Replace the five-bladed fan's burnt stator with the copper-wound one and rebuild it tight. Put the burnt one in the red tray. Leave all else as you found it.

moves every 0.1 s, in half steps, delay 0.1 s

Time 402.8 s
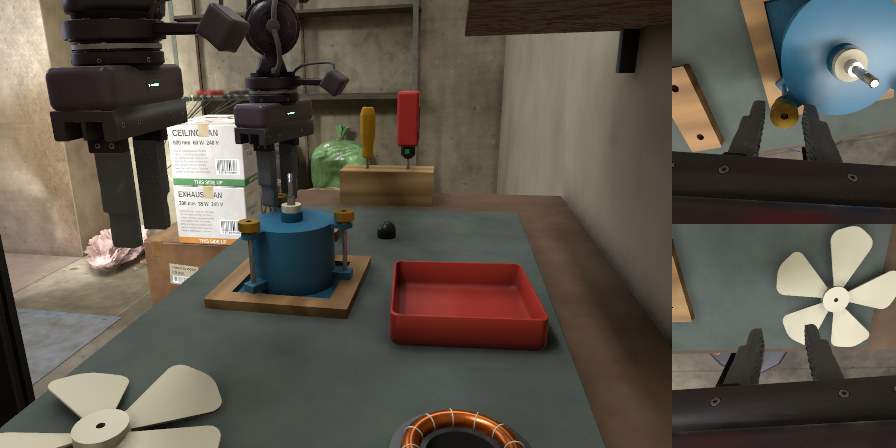C517 R459532355500600500485500401037e410433309 L478543427500600500436500423033e470448496

L498498503500608500500
L498498503500608500500
L496500502500608500500e508472486
L499498502500610500500
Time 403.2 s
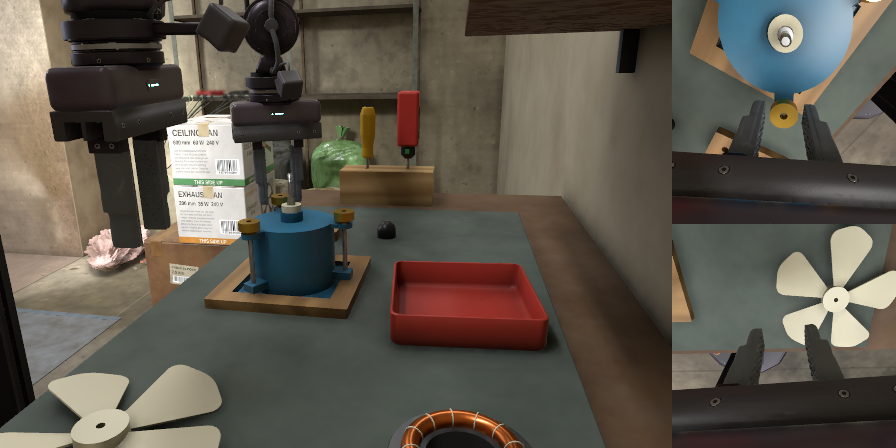C517 R459532355500600501485500401037e410433309 L478543427500600500401500486033e472443494

L499498502500608500500
L499498502500608500500e507470485
L499498502498608499500
L498498503498608499500
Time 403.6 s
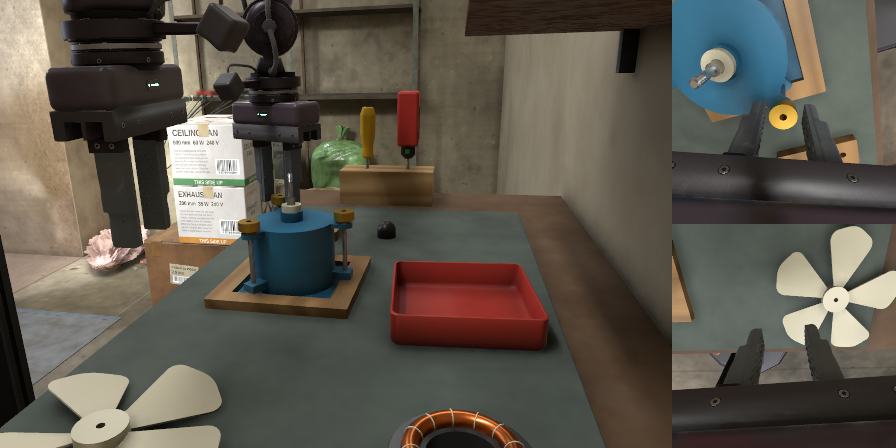C517 R459532355500600500485500401037e410433309 L478543427500600500430500572033e474435490

L498500503501608498500e504466478
L499498502501610498500
L499498502500608500500e502476481
L498498503500608500500e501490488
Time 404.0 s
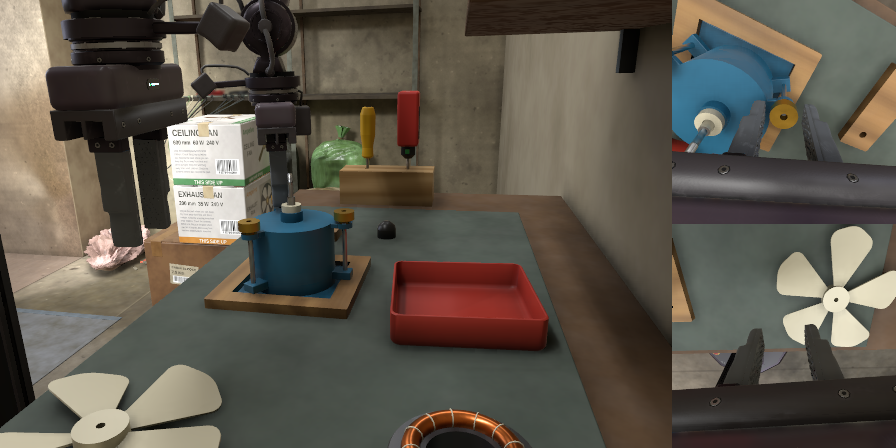C517 R459532355500600500485500401037e410433309 L478543427501600500507500600033e475428486

L498498503500610500500e500500497
L498498503500608500500e500508500
Re505500504 L499500504500606500500e501500496
Re506500505 L498500503500608500500e501500496
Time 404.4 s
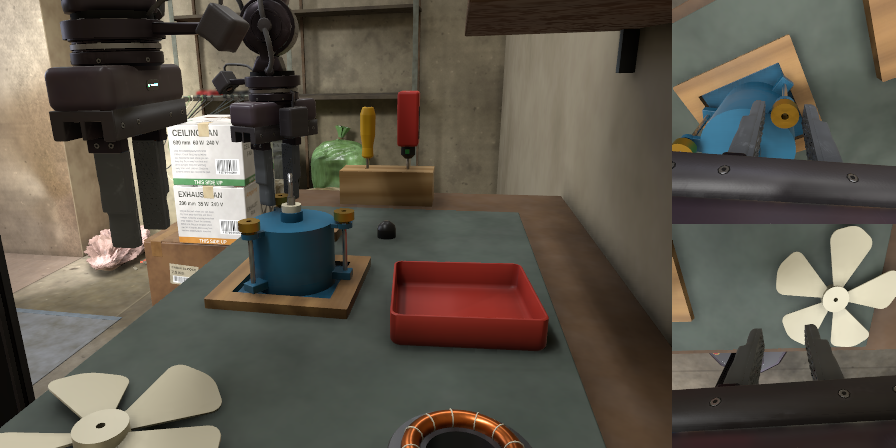C517 R459532355500600501485500401037e409433309 L478543427500600500579500562033e475428486

L499498502500608500500e499502502
L499500502500610500500e500502497
L499498502500606500500e500502497
L498498503500586500500
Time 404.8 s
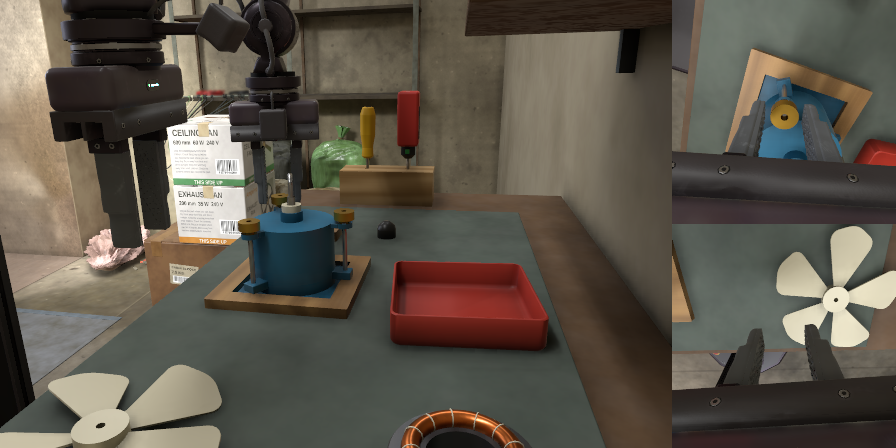C517 R459532355500600501485500401037e409433309 L478544427500600500599500484033e475428486

L498498503500562500467e500500497
L499498502500536500500
hold
L499500502498482499500
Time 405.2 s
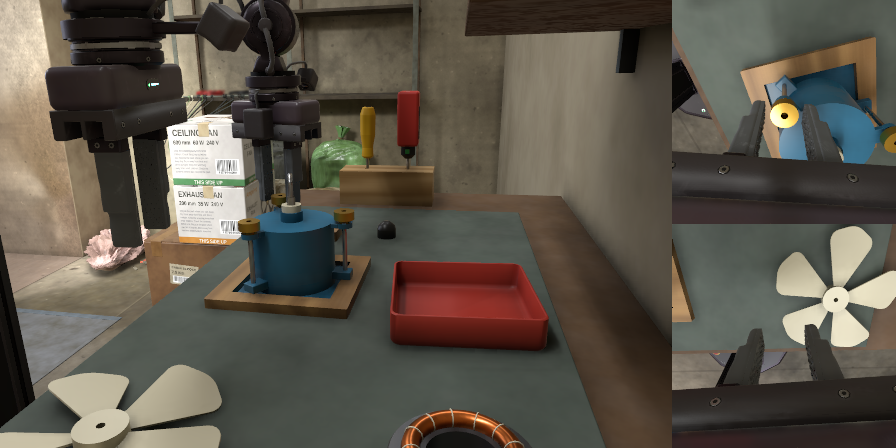C517 R459532355500600501485500401037e410433309 L478543427500600500584500446033e475427485

L499498502498454499500
L498498503500424500500
L498500503500402500500
L498498503498394499500
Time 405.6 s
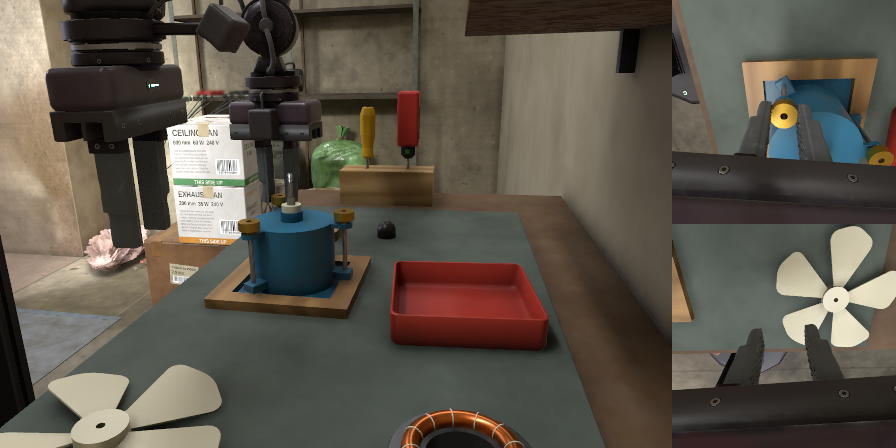C517 R459532355500600501485500401037e410433309 L478543427500600500599500487022e474432489

L498498503498390499500
L498498503500390500500
L498498503500392500500
L498498503498392499500
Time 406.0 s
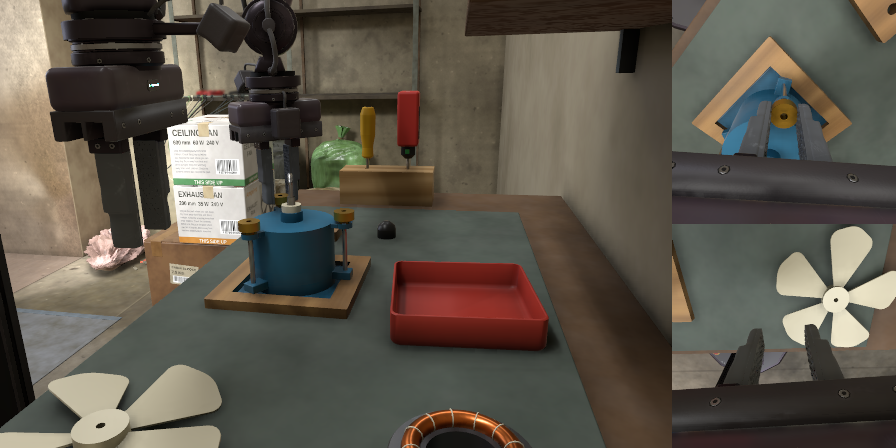C517 R459532355500600501485500401037e409433309 L478543427500600500583500556022e473438492

L498498503498392499500
L498498503499390502500
L498498503499390502500e493524505
L498498503498392499500
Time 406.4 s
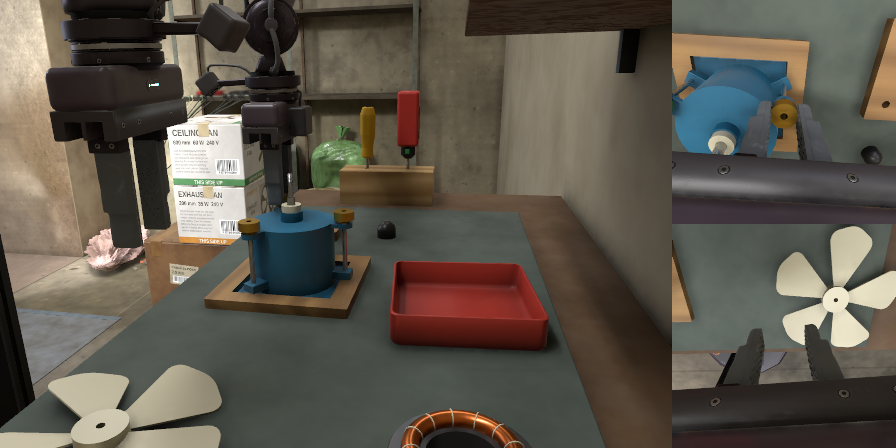C517 R459532355500600501485500401037e409433309 L478543427500600500513500599022e471445495

L498498503498392499500
L498498503500392500500e498508499
L498500503499392502500e501500496
L498500503498392499500e501496498
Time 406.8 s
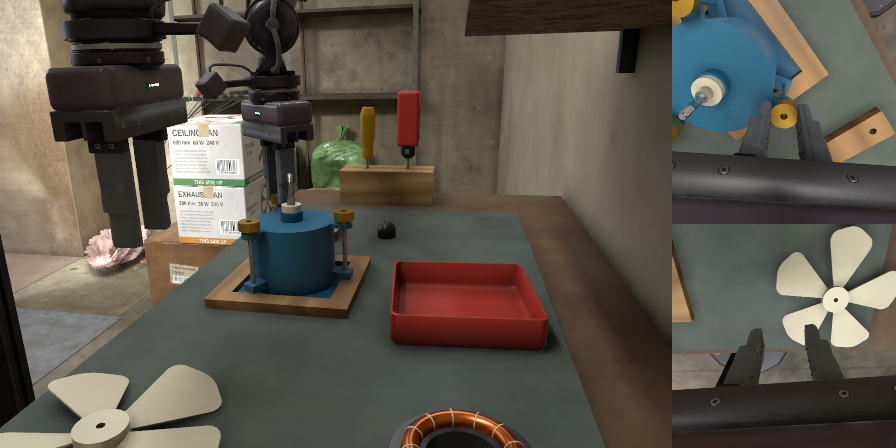C517 R459532355500600501485500401037e409433309 L478543427500600500436500577022e470449496

L498498503498390499500
L498498503500390500500e501500496
L498498503500392500500e501498496
L498498503498392499500e501496498
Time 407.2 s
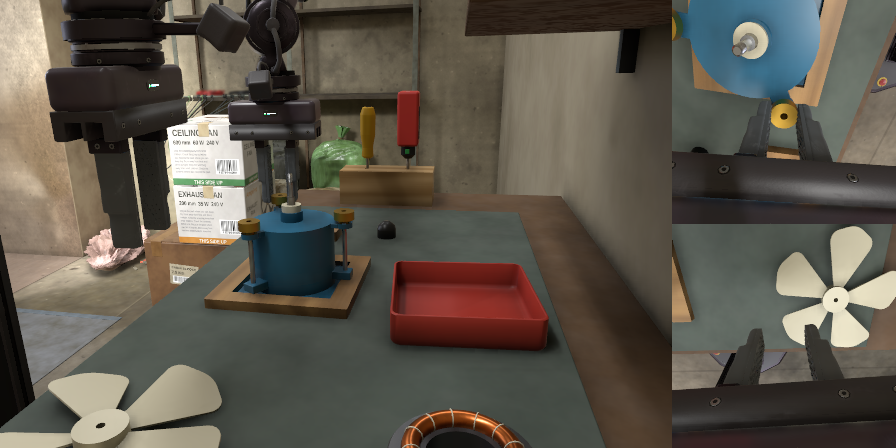C517 R459532355500600501485500401037e409433309 L478543427500600500400500493022e470449496

L498498503498392499500e500502500
L498498503498392499500e502496497
L498498503497394500500
L498498503499414502500
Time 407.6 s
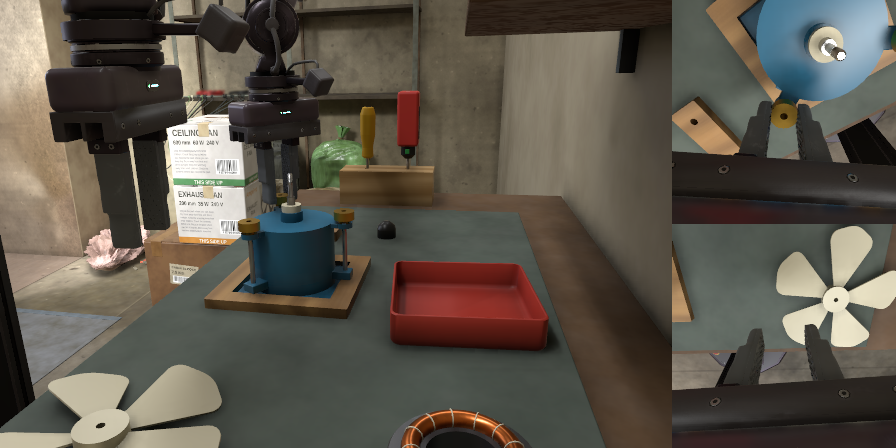C517 R459532355500600501485500401037e409433309 L478543427501600500438501422022e470449496

L498500503500438500511e497510498
L498500503500464500500
L498500503500484500500
L499498502500494500500
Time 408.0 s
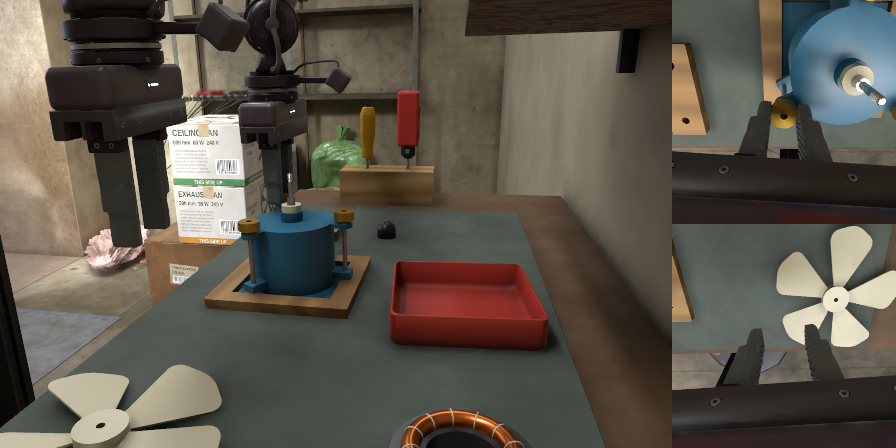C517 R459532355500600500485500401037e409433309 L478543427500600500474500403032e469451496

hold
hold
hold
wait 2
L498500503498522499500
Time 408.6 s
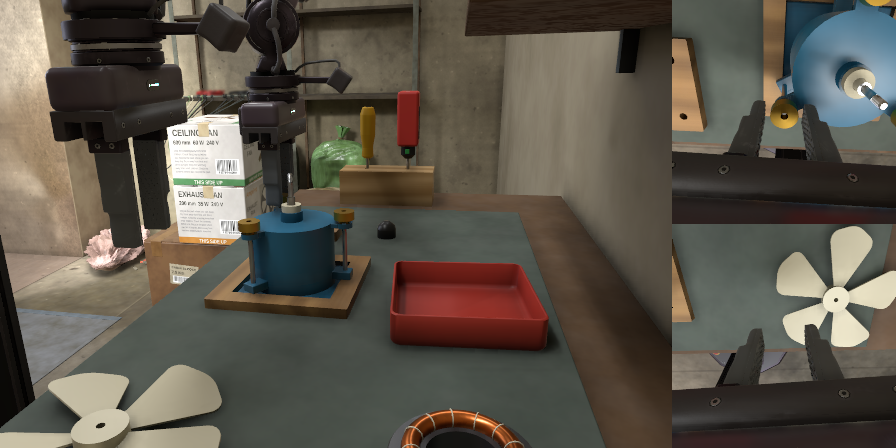C517 R459532355500600501485500401037e409433309 L478543427500600500476501403033e469451496

L498500503500550500500
L499498502500578500500
L498498499500598500500e510474490
L498498503500606500500
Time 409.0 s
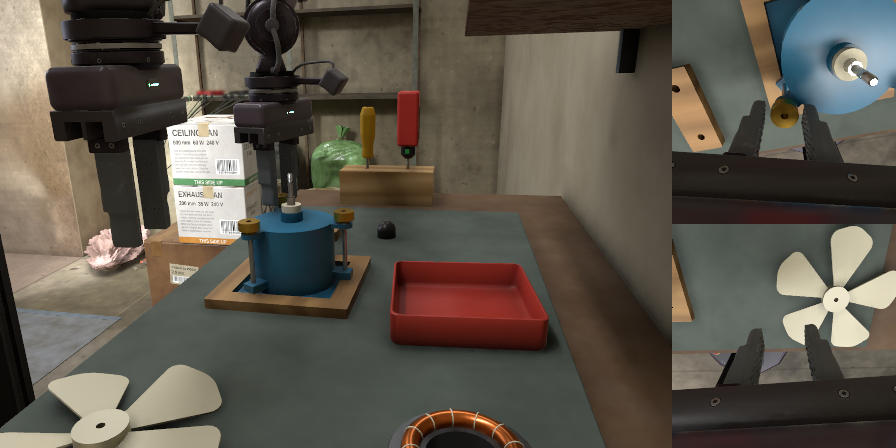C517 R459532355500600500485500401037e409433309 L478543427501600500435500424033e471447495

L499498502500608500500
L498498503500608500500e509472489
L498498503500608500500
L499498502501608498500
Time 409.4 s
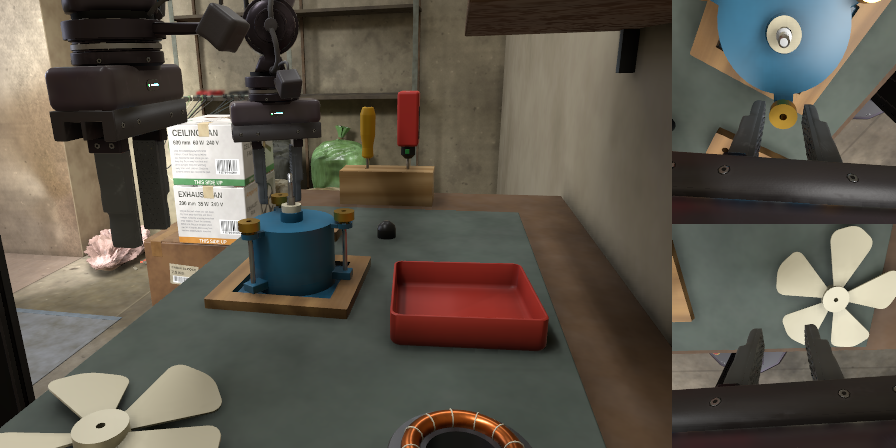C517 R459532355500600501485500401037e409433309 L478543427500600500400500496033e473441494

L499500502501608498500e508470481
L499500502500608500500
L498498503500608500500
L498498503500606500500e505468484
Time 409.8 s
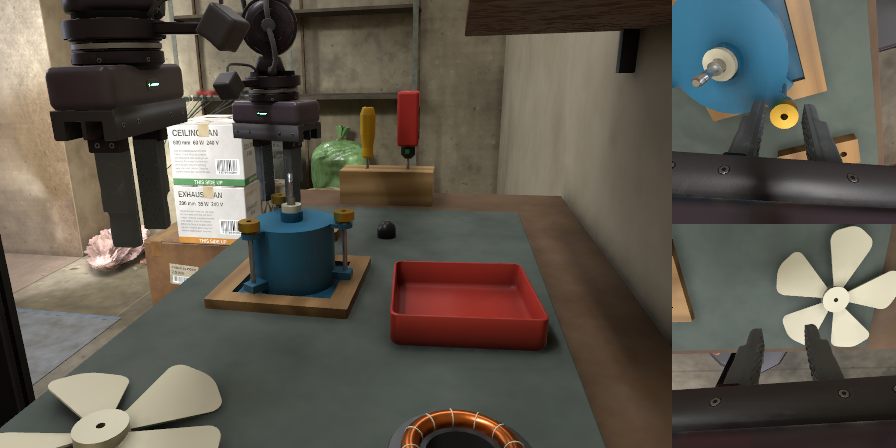C517 R459532355500600501485500401037e410433309 L478543427500600500430500572033e474435490

L499498502500608500500
L499498502500608500500
L498498503500608500500
L498498503500608500500e501486486
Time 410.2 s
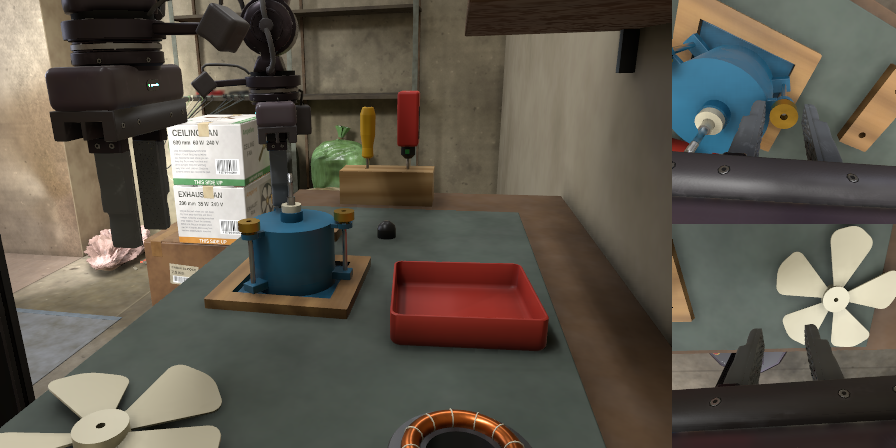C517 R459532355500600500485500401037e410433309 L478543427500600500496500600033e475429487

L498500503500608500500e500502497
L498500503500608500500e499508504
L498498503500608500500e500500497
L499498502500608500500e499498494
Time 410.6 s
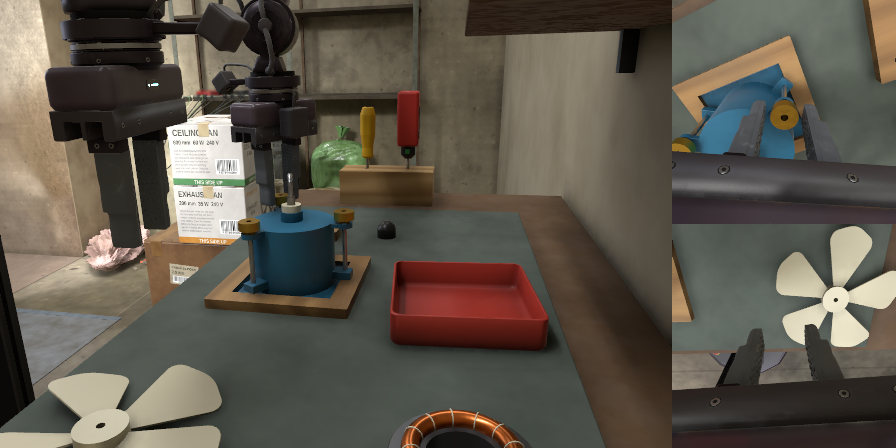C517 R459532355500600501485500401037e409433309 L478543427500600500571500571033e475428486

L499498502500608500500e500504497
Re505502504 L499500502500608500500e500502497
L499500502498604499500e500504500
Re508496503 L498500503500586500500
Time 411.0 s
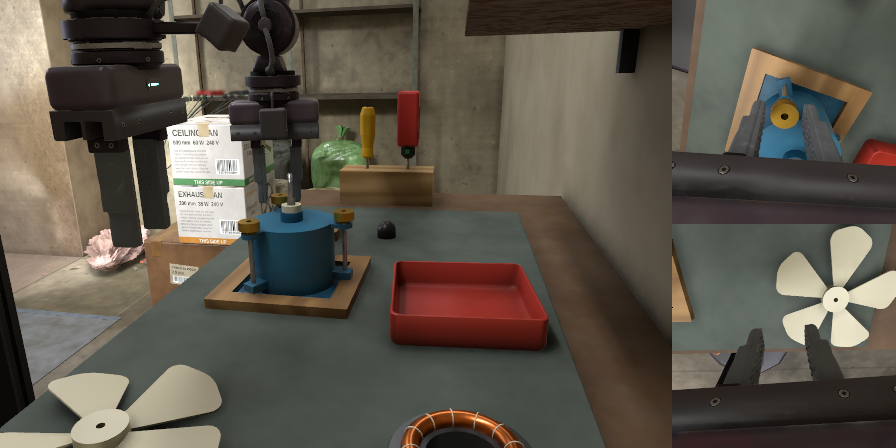C517 R459532355500600501485500401037e409433309 L478543427500600500600500495033e475427486

L498498503500562500467e500500497
L499496502498536499500
hold
L500498503500482500500
